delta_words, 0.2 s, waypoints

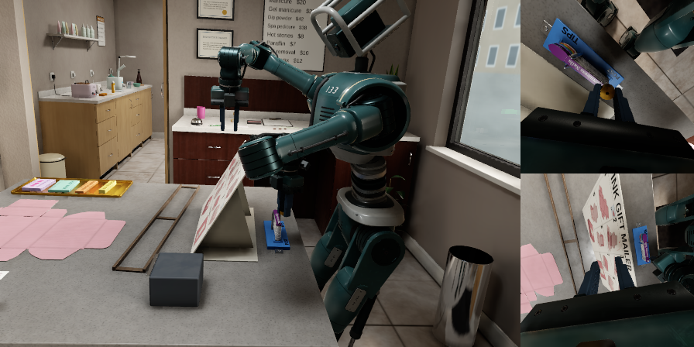R -86 202 1218, -1 98 19, 100 0 4, 28. L 96 438 1126, 0 100 -1, 52 0 -85, 23. Base. Camera 547, 1 28 96, 100 -5 0

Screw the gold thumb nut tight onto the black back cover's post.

R right 0 tipaway 0 L left 7 down 3 near 4 close 23 B500500500
